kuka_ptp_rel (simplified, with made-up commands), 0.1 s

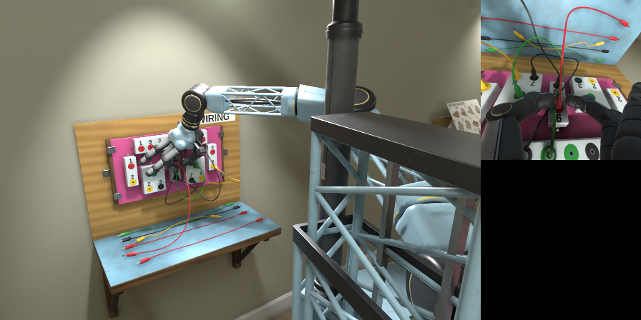R joints -74 62 83 74 -74 67 -50, -304 829 985, -23 39 -89, -93 -36 8, 16, tips 0 -22 158, 30 125 157, 0 18 160, -30 125 156. Torso joints 336. Base. Camera -418 -308 1342, 28 91 -29, 95 -30 -1

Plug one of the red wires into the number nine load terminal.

PTP_REL {A1 0.23, A2 0.48, A3 0.64, A4 0.45, A5 -0.78, A6 0.31, A7 0.42}
GRIP(15.4)
SET_torso({t1 1.1})
